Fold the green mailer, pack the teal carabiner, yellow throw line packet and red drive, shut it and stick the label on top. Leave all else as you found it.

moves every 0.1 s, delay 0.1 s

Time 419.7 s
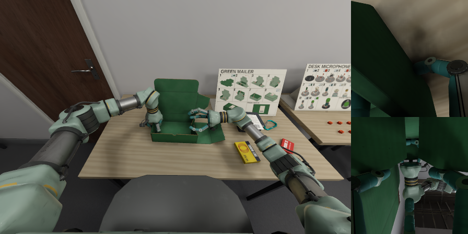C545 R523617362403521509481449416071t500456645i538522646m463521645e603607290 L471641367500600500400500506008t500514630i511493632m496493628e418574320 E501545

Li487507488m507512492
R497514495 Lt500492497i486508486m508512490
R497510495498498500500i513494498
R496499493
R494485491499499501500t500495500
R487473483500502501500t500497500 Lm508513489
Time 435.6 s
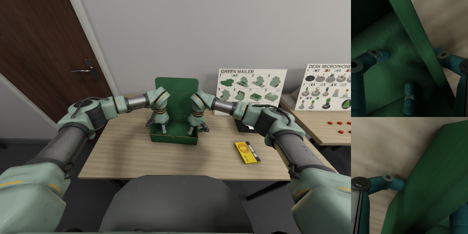C545 R530642360500600500400500509015t500485630i511510631m489510631e585575317 L478639363491600501401491509077t500549647i538478646m461476646e425571322 E501545

L489472494m503503499
L495452492t500495499m503502499
L500439490t500494499i493504499m507504499
L503441490502502497500t500499499i499501500m501500500
L505451490506506490500m499499500
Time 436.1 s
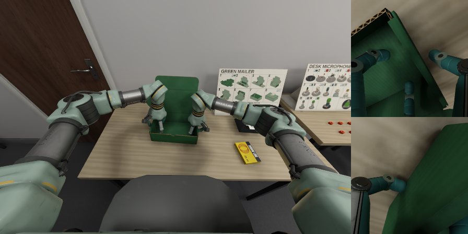C545 R530641360500600500400500509008t500486629i508508630m492508630e585575317 L475628361490599501401490509069t500543646i537479646m464479645e422563322 E501545

L508463490509510483500i502499500
L509473490512513477500m498499500
L511478490514514474500
L512481490515515472500
R500498499 L513481490515515472500
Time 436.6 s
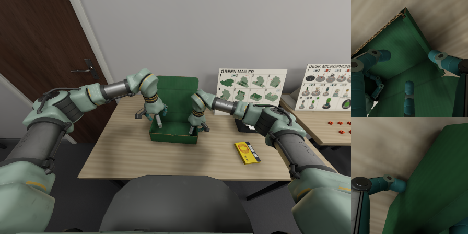C545 R530641360500600500400500509008t500486629i508508630m492508630e585575317 L478613358512598513403509521070t500543646i537479646m463478645e409561318 E501545

L513482490515516472500
L518486486516516471500
L526492479516516470500
L535497471517516469500
L540500467517517469500
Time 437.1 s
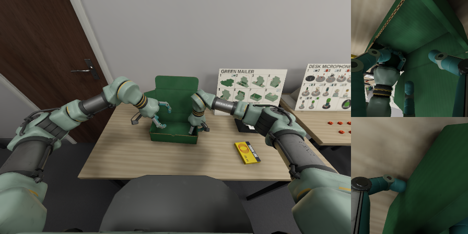C545 R530641360500600500400500509008t500486629i508508630m492508630e585575317 L486607354552582525419537546070t500543646i537479646m463478645e396576307 E501545

L543501465517517469500
L544501465517517469500
L545502465517517468500
L545502466517518468500
L548505471515515472500
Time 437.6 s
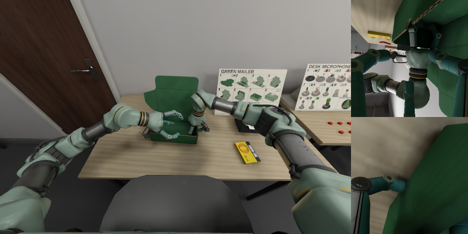C545 R530641360500600500400500509008t500486629i508508630m492508630e585575317 L504606341585547523453551572070t500543646i537479646m463478645e395598294 E501545

L554508477511510480500
L558511484507505488500
L556512489503502495500
L546514493
L531517495
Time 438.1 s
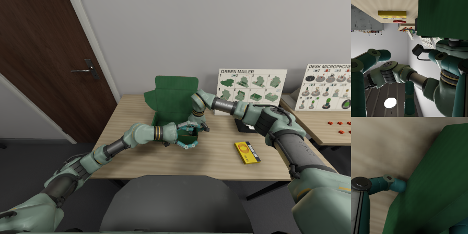C545 R530641360500600500400500509008t500486629i508508630m492508630e585575317 L525609332597519515477549584070t500543646i537479646m463478645e409615289 E501545

L517520496
R500499499 L507521498
R500501499 L502520498
R500502499i492493492m507493493 L500518499
R500504499500500500500t500509497i490492492m509492493 L500519497
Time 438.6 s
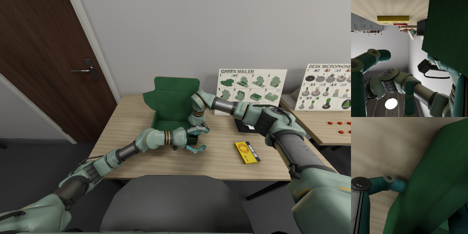C545 R530641360500600500400500509007t500486629i508507630m492507629e585575317 L533616332597518515478548585068t500540645i537479646m463478645e416620289 E501545

R500505499 L500521496t500506501
R500505499 L500522495t500508501
R500505498 Lt500509501
R500502498t500505498i495495496m505496496 Lt500510501
R500497498t500499500i500499500m500500499 Lt500511502
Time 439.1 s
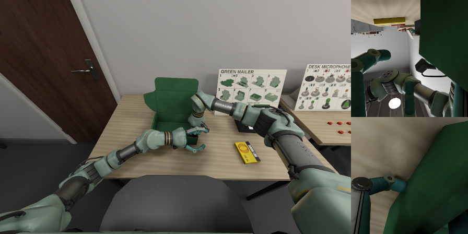C545 R530643361500600500400500508007t500487629i507507630m492508630e585576318 L533617334597517517477543587066t500538645i537479646m463478645e416620289 E501545

R499495499t500498500i501500499m499500499 Lt500512502
R499495499t500497500i503501499m498501499 Lt500513502
R498496500t500499500i501500499m500500499 L501513493
Rt500499500i502501500m499500500 L501506493t500514501
R498498500t500495501i507503501m494502501 L500497491t500514501
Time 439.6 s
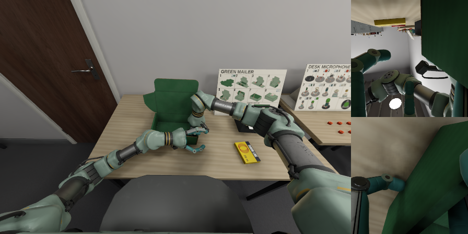C545 R530642361500600500400500509011t500484630i509508630m491509630e585576318 L533618333597517517477543587068t500539645i537479646m463478645e416620289 E501545

R498499500t500493502i508503502m492502502 L499488487t500513501
Rt500492502i508503502m492503502 L496482484e493497501
R498499499t500498501i506501501m494502501 L492480483e490496500
R498498498t500499501i505501501m495502501 L491481486t500498500
R497498499 L493487490t500491500
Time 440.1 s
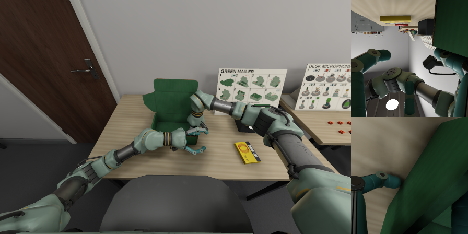C545 R528642360500600500400500509028t500476632i518511632m482511632e584576317 L531613328597519515477548585077t500553646i537479646m463478645e414619288 E501545

R498498499 Lt500490499
hold
hold
hold
hold
R502497499t500505500i497498500m503498500 L483494495500499500500
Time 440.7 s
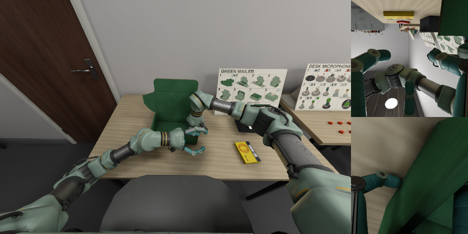C545 R528642360500600500400500509032t500476633i521512632m479512632e583575318 L530610326597519515477549584070t500543645i537479646m463478645e412619288 E501545

R504496499t500506500i496498500m504497500 L464489493500499501500
R506495498500499500500i496498500 L444483497500502508500
R506495498t500504500i496498500m504498500 L433478503500507515500
R505496498t500503500i496497500m504498500 L429474512500511522500
R503497499t500504500i496497500m504498500 L428473516499513527500
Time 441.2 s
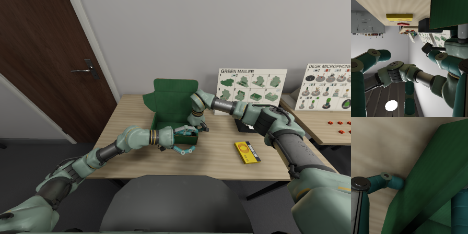C545 R529641360500600500400500508022t500482633i517510632m483510632e585575318 L516607326596525514475548584070t500543645i537479646m463478645e400612287 E501545

Rt500504500i496497500m504497500 L428472519498514529500
Rt500499500i500500499m504497500 L428471517498513530500
R504499497500499500500i501500500m504497500 L427473509499511530500
R509499494500498500500m505497500 L426476500500508531500
R518499489500497500500t500500499m505497499 L426481490501505532500
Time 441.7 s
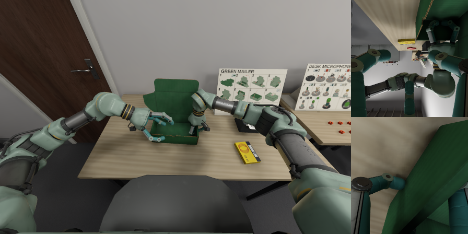C545 R530640360500600500400500508015t500483633i514508632m488507633e586574317 L487598332580559498473539588070t500543645i537479646m463478645e384581294 E501545

R527499484501495500500t500502499i498499499m502499498 L428484484501502533500
R536499479500494500500t500505497i494497496m504497495 L436488482502500530500
R542499476500492500500t500508496i491495494m506496494 L446490484502500526500
R545499474500491500500t500507496m506495495 L464494489501500518500
R546499474500491500500t500507496
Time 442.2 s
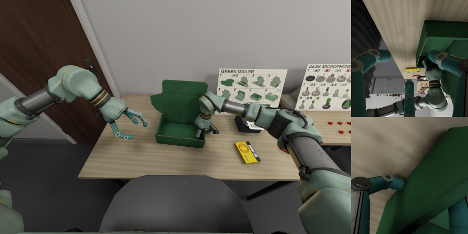C545 R540641355500600500400500501010t500484632i511507631m492506631e597574313 L459593327550586497463525590070t500543645i537479646m463478645e374561290 E501545

R543499476500492500500i497495498m505494496
R538499478500493500500t500507496i498495498
R528498482500494500500
R520498487t500506497i499496499m503495497
R510498492t500502499i499499500m501498499
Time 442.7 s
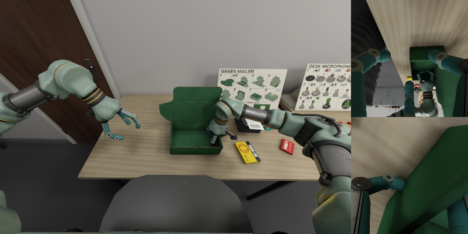C545 R556641346500600501400500490008t500485632i509507630m493506631e612572303 L453592326542591496462522590070t500543645i537479646m463478645e373557289 E501545

R503499496499499500500t500499500i501500500m499500500
R498499498t500498500i502501500m498501500
R496499499t500500499i500500499m500500499
R495498499t500500499i501500500m499501500
R496498498t500494500i506503500m493504500
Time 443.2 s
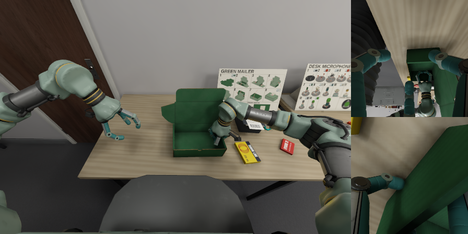C545 R558641344500600500401500488011t500483633i510508631m492507631e614572302 L453592326542591496461522590070t500543645i537479646m463478645e373557289 E501545

R497498498t500488501i513506501m487506501
Rt500489500i512505501
R499499499t500497500i507502502m492503501
Rt500502499
Rt500503500
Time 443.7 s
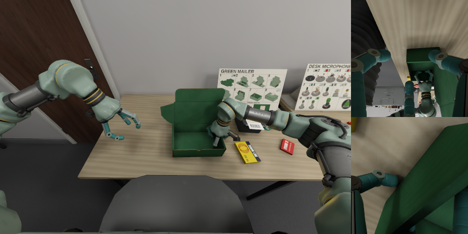C545 R557640344500600500401500488035t500472633i521513632m480512632e613572302 L454592326542591496462521590070t500543645i537479646m463478645e373557289 E501545

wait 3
R501499499
hold
hold
R500493499t500499500i501501500m498501500 L503514499
R498486499 L505528499
R498474498 L505529499
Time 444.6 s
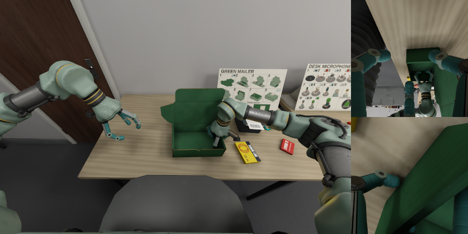C545 R557640344500600500401500488035t500474633i522513633m478513632e613572302 L454594326542591497461521590070t500543645i537479646m463478645e373558289 E501545

R498465496 L503518499
R500457494
R500455492
R501454492
R502455491
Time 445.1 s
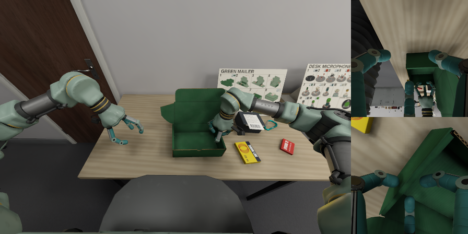C545 R557626342500600500401500488037t500474633i523513633m477514632e615565303 L455600326542591496462522590070t500543645i537479646m463478645e374562289 E501545

R508461483
R514468475m500499500
R520474473
R521478477
R516484485
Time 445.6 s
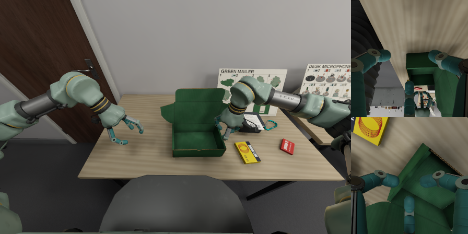C545 R561612335500600500401500488037t500474633i523513633m477513632e620557299 L455600326542591496462522590070t500543645i537479646m463478645e374562289 E501545

hold
hold
hold
R500499499
hold
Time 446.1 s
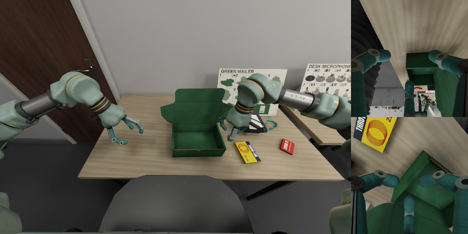C545 R564610333500600500401500488037t500474633i523513633m477513632e623555295 L455600326542591496461522590070t500543645i537479646m463478645e374562289 E501545

B499496501
B497485506
B495470512
B492455517
B490445520
B490441522
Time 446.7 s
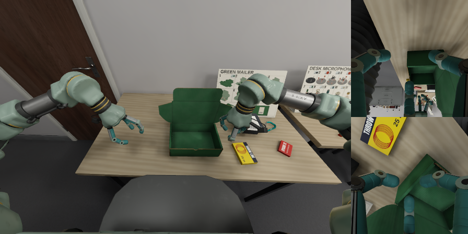C545 R565609332501600500401501488037t500474633i523513633m477513632e626555294 L456601326543590496462522590070t500543645i537479646m463478645e377561289 E501545

B490443521
B492451518
B494464514
B497481508
hold
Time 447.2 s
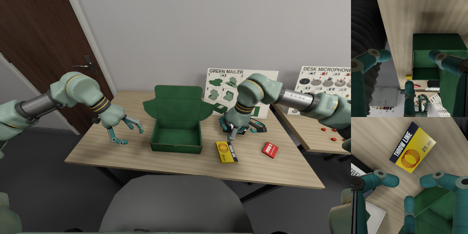C545 R563610333499600500401499488037t500474633i523513633m477513632e621555296 L454600327542591497461521590070t500543645i537479646m463478645e371562289 E501545

hold
hold
hold
hold
hold
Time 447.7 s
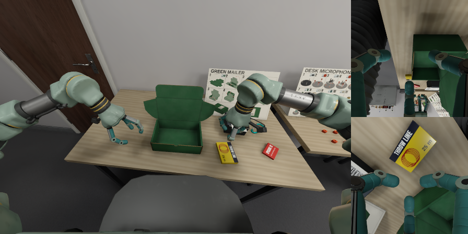C545 R564609333500600500401500488037t500474633i523513633m477513632e624555295 L455601326543590496462522590070t500543645i537479646m463478645e375562289 E501545

hold
hold
hold
hold
hold
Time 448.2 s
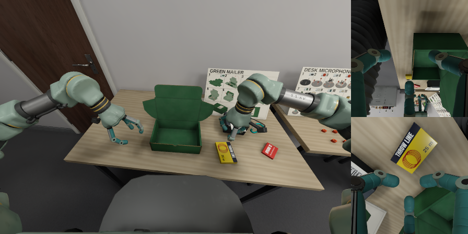C545 R564610333500600500401500488037t500474633i523513633m477513632e623555295 L455600326542591496462522590070t500543645i537479646m463478645e373562289 E501545

hold
R518500506500488500500
R536501513500474500500
R557501521500460500500
R568500526500451501500e519484476 Le502501502
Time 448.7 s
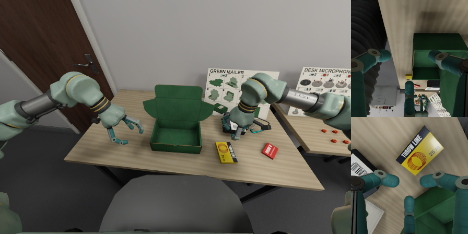C545 R570610335500600499404500473037t500474633i523513633m477513632e625554294 L455600326542591496462522590070t500543645i537479646m463478645e374562289 E501545

R574499528500446501500
R576499528501444500500
R575501528501444500500
R575506528501443500500
R576511529501443500500
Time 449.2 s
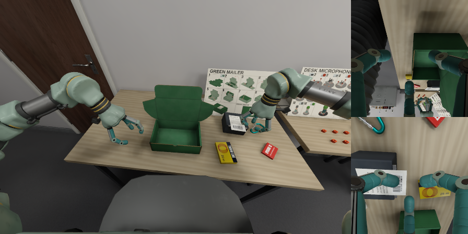C545 R598611347500600499445499416037t500474633i523513633m477513632e631549285 L455601326542591496461522590070t500543645i537479646m463478645e373562289 E501545

R575519528501443500500
R572525527501445500500
R563529523501452499500
R551528518501461499500
R533519511501475499500
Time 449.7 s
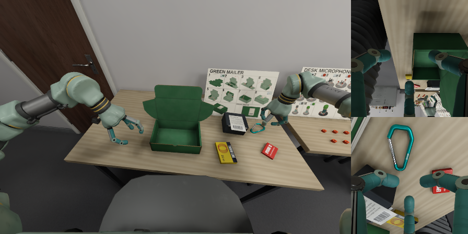C545 R626620358499600499514499401037t500474633i523513633m477513632e629550287 L455601326542591496461521590070t500543645i537479646m463478645e373562289 E501545

R516510505501486499500
hold
hold
hold
hold
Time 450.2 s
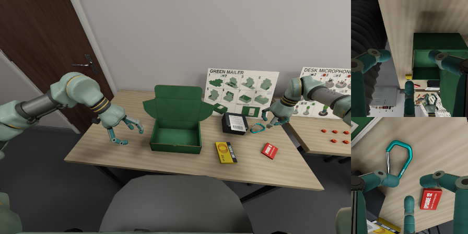C545 R633624360500600500531500405037t500474633i523513633m477513632e627553290 L455601326542591496462521590070t500543645i537479646m463478645e373562289 E501545

hold
hold
R498498499
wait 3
R501515501
R503532503
R504546503
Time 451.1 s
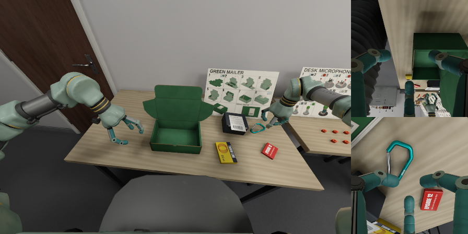C545 R632626360500600500531500405037t500474633i523513633m477513632e627553291 L455601326542591496461521590070t500543645i537479646m463478645e373562289 E501545

R504547503
R502541501
R500531499
R500519498
R499509498
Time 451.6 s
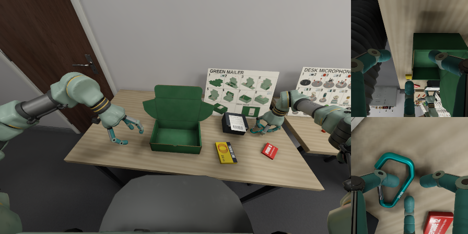C545 R634643361500600499531499405037t500474633i523513633m477513632e623563294 L455601326542591496461522590070t500543645i537479646m463478645e373562289 E501545

hold
Rt500504500i496498500m504498500
Rt500505500i496497500
Rm504498500
Rt500503501i496498501m504498501
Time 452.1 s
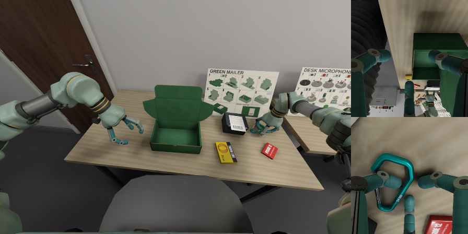C545 R634644362500600500531500405029t500478632i519511632m480511632e623564295 L455601326542591496461521590070t500543645i537479646m463478645e373562289 E501545

Ri496498501m504498501
Rt500503500
Rt500503500i496497500m504498500
Rt500504500i496497500m504498500
Rt500504500i496498500m504498500
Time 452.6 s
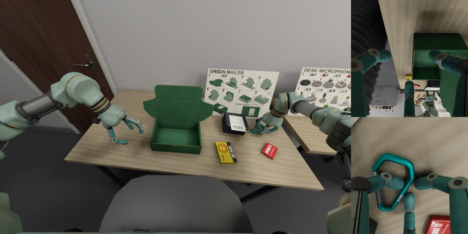C545 R634644362500600500531500405018t500482632i514508632m485509632e623564295 L455601326542591496462521590070t500543645i537479646m463478645e373562289 E501545

Rt500504500i496498500m504498500
Rt500498500i496498500m504498500
Ri496497500m504497500
Ri496497500m504497500
Ri501500500m504497500
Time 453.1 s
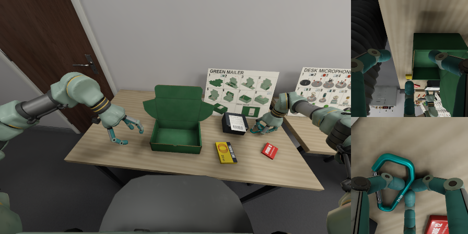C545 R634644362500600500531500405010t500482632i509506632m491506632e623564295 L455601326542591496462521590070t500543645i537479646m463478645e373562289 E501545

Rm504497500
hold
Ri501500501
Rt500504498i495497497m503497497
Rt500508496i490494493m508495493
Rt500511494i487493490m511493489
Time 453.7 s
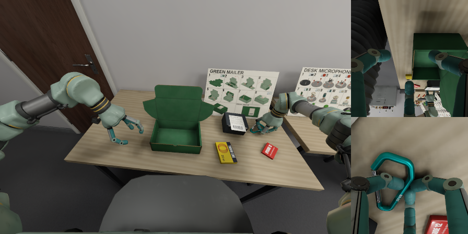C545 R634644362500600500531500405007t500482632i508505631m494504632e623564295 L455601326542591496461521590070t500543645i537479646m463478645e374562289 E501545

Rm511493490
Rm511493491
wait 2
R500492498
R500483498
R500465499
R499450497500503500500
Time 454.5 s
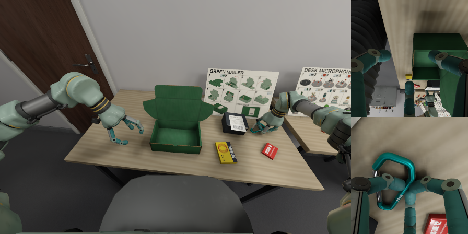C545 R634642361500600500531500405004t500484631i507505631m495504631e623563294 L455601326542591496461522590070t500543645i537479646m463478645e373562289 E501545

R497436487500519500500
R492431475500537500500
R475435463500549500500
R456445456500550500500
R438457455500545500500
